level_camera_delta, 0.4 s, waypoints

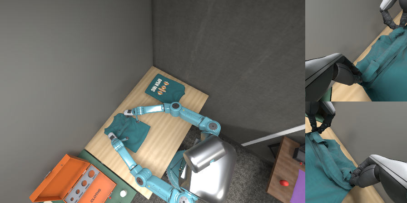R -246 1313 462, -14 99 3, -96 -14 24, 0, tips 15 38 125, 21 52 126, 6 53 127. L -355 1313 267, -10 99 9, 74 13 -66, 0, tips 16 -39 125, 22 -53 126, 6 -50 125. Base. Camera 1385, -2 91 42, 100 2 0

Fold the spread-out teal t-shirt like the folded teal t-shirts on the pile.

R490515505500500500500t506544474i497471484m499483491 L491515506500500500500t505456474i496531483m498513492
